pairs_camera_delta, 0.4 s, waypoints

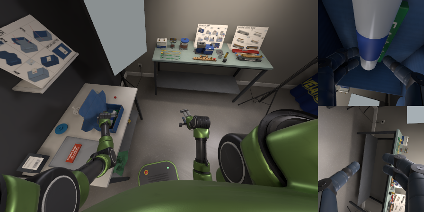R 183 68 800, -24 -38 89, -16 -89 -42, 40, tips 0 -29 145, 12 28 147, -12 28 147. L -449 79 1029, 14 -3 99, -99 -5 13, 42, tips 0 30 146, 12 -29 147, -12 -29 146. Base. Camera 951, 0 -54 -84

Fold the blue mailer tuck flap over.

R: position x=-56 y=-22 z=-2 rotation rx=-1.2 ry=-0.2 rz=-0.4 grip=+1 thumb thumb_x=+0 thumb_y=+0 thumb_z=+0 index index_x=+0 index_y=+0 index_z=+0 middle middle_x=+0 middle_y=+0 middle_z=+0 | L: position x=+8 y=-30 z=-48 rotation rx=+0.5 ry=+0.5 rz=-2.9 grip=+1 thumb thumb_x=+0 thumb_y=+1 thumb_z=+0 index index_x=+0 index_y=-1 index_z=+0 middle middle_x=+0 middle_y=-1 middle_z=+0 | base forward=+0 left=+0 turn_left=+0.0
